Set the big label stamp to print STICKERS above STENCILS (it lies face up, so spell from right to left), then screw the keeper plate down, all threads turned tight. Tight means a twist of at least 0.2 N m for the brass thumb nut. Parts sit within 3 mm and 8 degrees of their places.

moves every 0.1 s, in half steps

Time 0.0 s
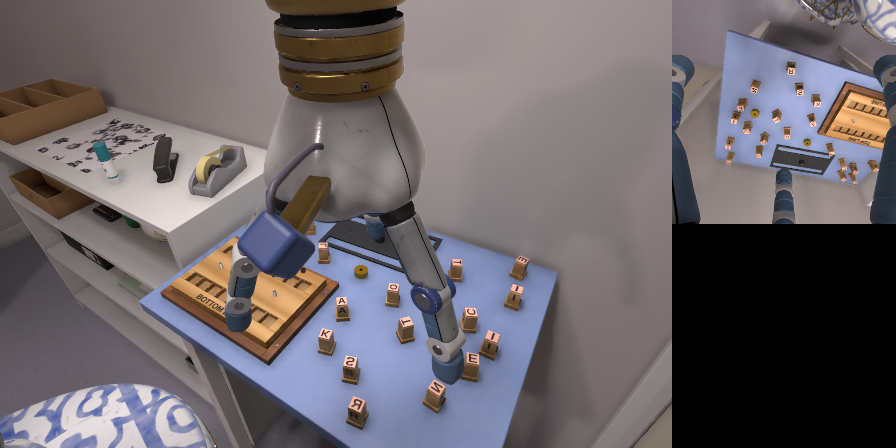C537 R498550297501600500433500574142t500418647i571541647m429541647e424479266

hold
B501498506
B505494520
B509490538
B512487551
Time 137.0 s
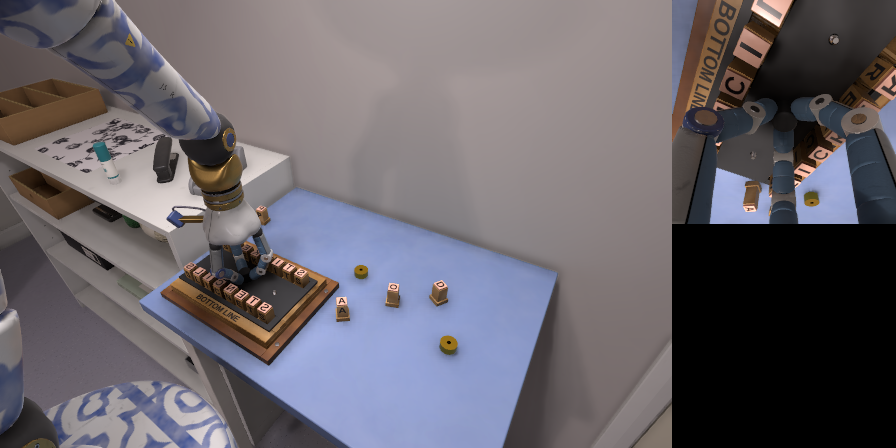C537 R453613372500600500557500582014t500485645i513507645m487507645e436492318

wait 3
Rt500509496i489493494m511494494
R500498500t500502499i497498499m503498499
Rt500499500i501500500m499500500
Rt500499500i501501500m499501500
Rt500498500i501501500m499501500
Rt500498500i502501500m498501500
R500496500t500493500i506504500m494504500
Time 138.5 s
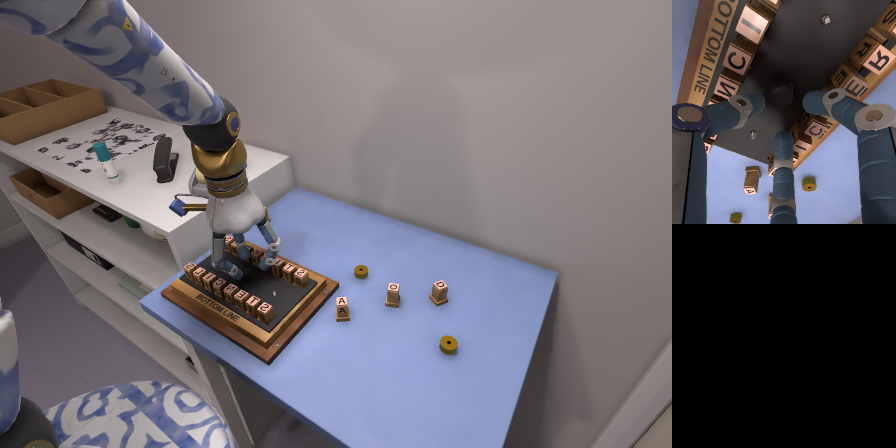C537 R457607372500600500557500582036t500474647i523513647m477513647e437490315

R577482512m499501500
R600494514
R609500516
R612502516
R612508516
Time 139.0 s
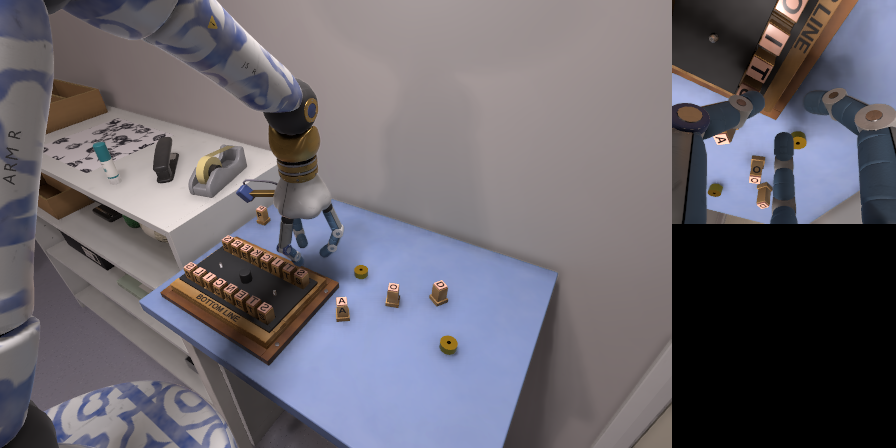C537 R481606376500600500557501582037t500473647i523513647m477513646e448495320

R609516516
R593532512
R573544511
R543540507
R518528503
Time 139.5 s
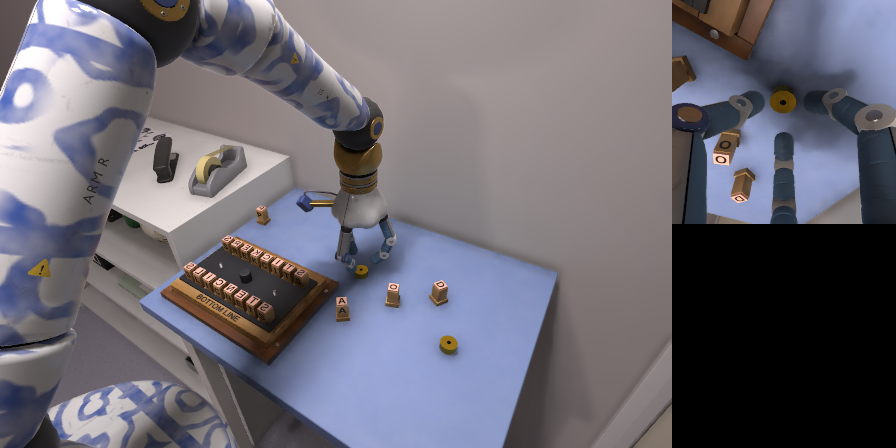C537 R504614379499600500558501582037t500473647i523513647m477513647e461505328

R504514499
hold
R500500500
hold
Rt500503500i497499500m502499500
R499508498t500509500i492496500m507496500
R499516498t500504500i497498500m503498500
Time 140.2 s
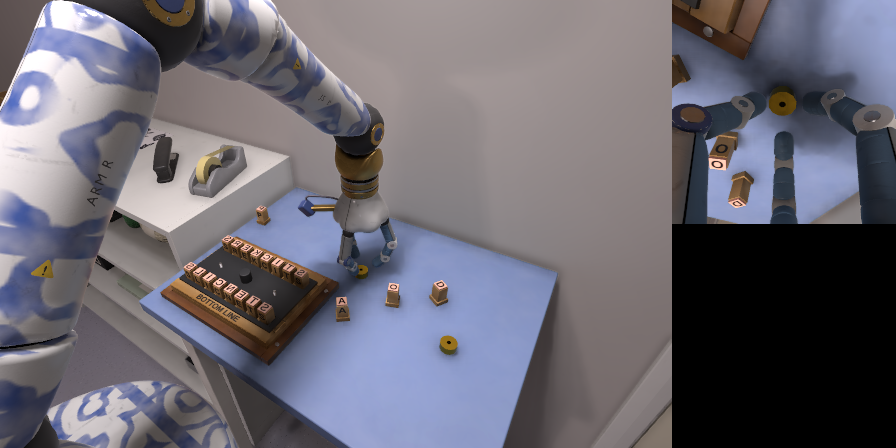C537 R505617379500600500558500582032t500477647i521512647m478512647e461507329

R499522498t500505498i494496498m506496498
R499522498t500502500i498499500m502499500
R499518498t500504500i496498500m504498500
R500512500t500498501i501501501
R501506502t500502498i496497497m504498498
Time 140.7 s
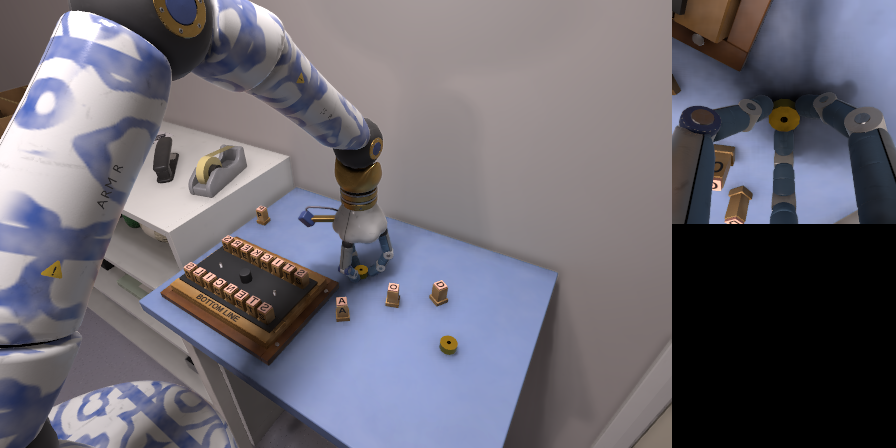C537 R504622379500600500557500582023t500481647i517510647m483510647e462509331

R500500500t500506497i491494495m508496496
R497488500t500508497
R490470501
R469444501i492496496m507496496
R443428502
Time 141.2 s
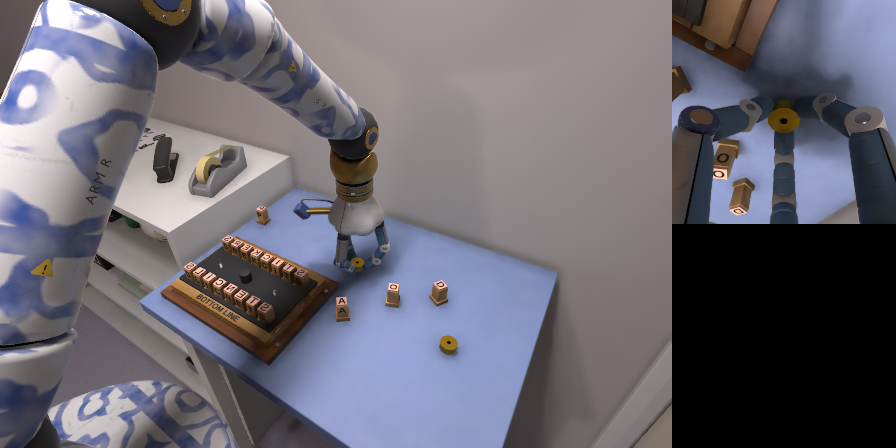C537 R501615379500600500557500582021t500482646i516509646m484509646e459505328

R416434504i491495496m507495496
R396452506t500508496i490494495m509494495
R388474505t500509496i489493494m510493495
R386492503i488493494m511493495
R385498505t500509496
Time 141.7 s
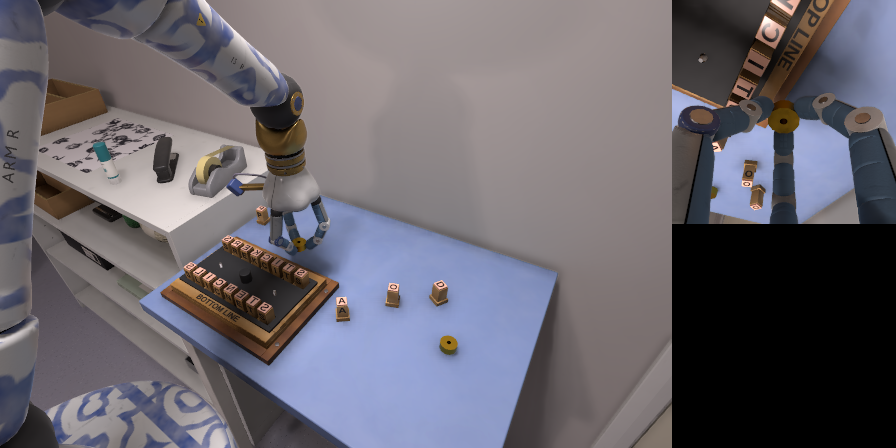C537 R474605380501600500558499582020t500482646i515509646m484509645e444495321

R386500506t500506498i493495497m507496497
R388500505
R394500503t500506497
R408500503i492495496
R428502502
